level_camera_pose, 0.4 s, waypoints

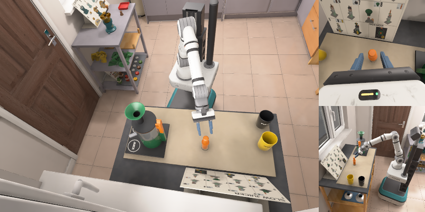R 92 978 442, 6 75 -66, -99 -1 -10, 50. Camera 1153, -13 83 54, 99 16 0
R523744360506575434401499490050

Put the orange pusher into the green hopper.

R524756354507575434401500490050
